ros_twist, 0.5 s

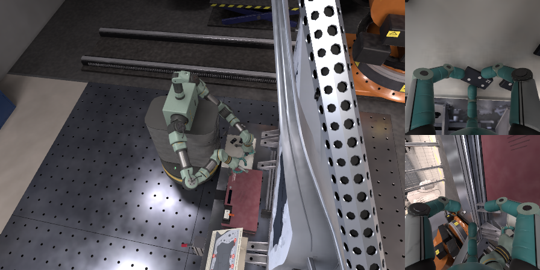R 524 -284 594, 76 0 -65, -50 64 -58, 47, tips 0 -32 133, 28 16 133, -27 16 133. L 507 -7 342, 0 0 -100, -56 83 0, 33, tips 0 26 133, 21 -12 132, -20 -12 133. Base. Camera 594 -1258 2492, -19 53 -83, 97 22 -9

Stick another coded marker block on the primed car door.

right_twist: {linear: {x: -0.005, y: 0.040, z: -0.042}, angular: {x: 0.03, y: 0.12, z: 0.02}}
right_gripper: {position: 0.047}
right_thumb: {thumb_x: 0.000, thumb_y: 0.000, thumb_z: 0.000}
right_index: {index_x: 0.000, index_y: 0.000, index_z: 0.000}
right_middle: {middle_x: 0.000, middle_y: 0.000, middle_z: 0.000}
left_twist: {linear: {x: 0.000, y: -0.001, z: 0.013}, angular: {x: 0.00, y: 0.00, z: 0.00}}
left_gripper: {position: 0.017}
left_thumb: {thumb_x: 0.000, thumb_y: -0.003, thumb_z: 0.001}
left_index: {index_x: 0.000, index_y: 0.000, index_z: 0.000}
left_middle: {middle_x: 0.000, middle_y: 0.002, middle_z: 0.001}
cmd_vel: {linear: {x: 0.000, y: 0.000}, angular: {z: 0.000}}
